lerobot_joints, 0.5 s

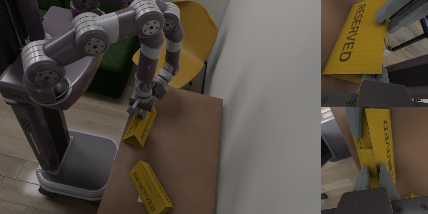R joints -32 60 6 116 3 -3 -54, 334 -21 89, 1 0 -100, 99 -13 1, 22. L joints 7 85 18 72 -126 -65 41, 329 58 45, -40 -79 -46, -84 11 54, 5. Torso joints 831. Base. Camera 410 -709 1083, 0 60 -80, 98 17 13
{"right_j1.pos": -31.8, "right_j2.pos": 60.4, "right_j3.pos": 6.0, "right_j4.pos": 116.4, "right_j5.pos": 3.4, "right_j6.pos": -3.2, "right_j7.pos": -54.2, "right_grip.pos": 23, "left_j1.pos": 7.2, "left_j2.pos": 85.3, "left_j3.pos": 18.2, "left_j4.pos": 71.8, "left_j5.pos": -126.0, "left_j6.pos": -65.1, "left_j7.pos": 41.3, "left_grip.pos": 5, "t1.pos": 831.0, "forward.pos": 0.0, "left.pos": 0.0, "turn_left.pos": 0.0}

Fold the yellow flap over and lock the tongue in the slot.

{"right_j1.pos": -31.3, "right_j2.pos": 62.3, "right_j3.pos": 6.1, "right_j4.pos": 114.4, "right_j5.pos": 2.4, "right_j6.pos": -2.9, "right_j7.pos": -53.9, "right_grip.pos": 23, "left_j1.pos": 7.6, "left_j2.pos": 84.6, "left_j3.pos": 19.0, "left_j4.pos": 72.6, "left_j5.pos": -125.0, "left_j6.pos": -64.6, "left_j7.pos": 38.4, "left_grip.pos": 0, "t1.pos": 830.3, "forward.pos": -0.1, "left.pos": 0.0, "turn_left.pos": 0.0}
